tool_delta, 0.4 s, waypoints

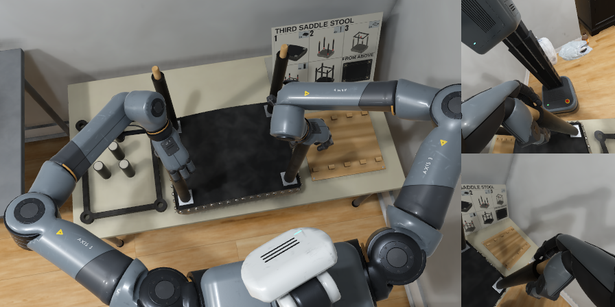R 203 1086 435, -9 100 -5, 94 10 31, 47, tips 16 15 124, 26 78 125, 6 78 125, -15 78 121. L -160 1087 363, -6 99 9, -59 -11 80, 47, tips 16 -15 123, 26 -78 125, 6 -78 125, -15 -78 121. Base. Camera 1550, 0 94 34, 100 0 0

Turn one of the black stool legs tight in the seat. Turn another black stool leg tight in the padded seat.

R499500500499489392487t500506500i499491500m500493500r500494500 L501498499500511391488t500494500i500506500m500507500r500506500 B500500500
